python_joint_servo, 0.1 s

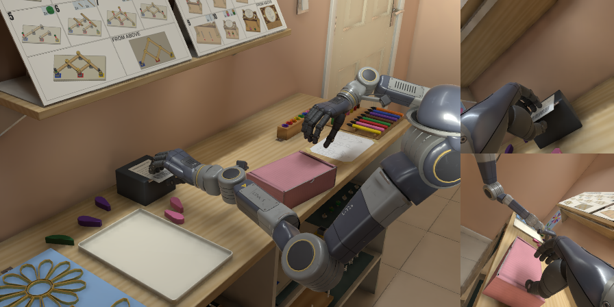R joints 63 60 -78 94 114 -64 -60, 469 -119 126, 10 46 -88, 19 86 47, 48, tips 15 15 125, 21 78 125, 4 79 125, -13 79 122, -28 81 110. L joints 42 46 -71 71 -35 -22 78, 729 233 79, 74 1 -67, -67 -1 -74, 26, tips 15 -26 125, 21 -67 126, 4 -67 125, -13 -68 122, -27 -69 110. Torso joints 535. Base. Camera -114 1087 727, 54 -72 -44, -80 -60 2
right.servo_j([1.103, 1.046, -1.356, 1.641, 1.985, -1.116, -1.055])
right.gripper.move(0.048)
right.move_thumb(0.015, 0.015, 0.125)
right.move_index(0.021, 0.078, 0.125)
right.move_middle(0.004, 0.079, 0.125)
right.move_ring(-0.013, 0.079, 0.122)
right.move_little(-0.028, 0.081, 0.110)
left.servo_j([0.740, 0.796, -1.235, 1.245, -0.603, -0.390, 1.362])
left.gripper.move(0.026)
left.move_thumb(0.015, -0.026, 0.125)
left.move_index(0.021, -0.067, 0.126)
left.move_middle(0.004, -0.067, 0.125)
left.move_ring(-0.013, -0.068, 0.122)
left.move_little(-0.027, -0.069, 0.110)
torso.move(0.535)
base.move(0.000, 0.000, 0.000)

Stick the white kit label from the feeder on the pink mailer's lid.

right.move_thumb(0.015, 0.016, 0.124)
right.move_middle(0.004, 0.078, 0.125)
left.servo_j([0.744, 0.793, -1.234, 1.244, -0.607, -0.386, 1.362])
left.move_index(0.022, -0.067, 0.126)
left.move_ring(-0.013, -0.068, 0.121)
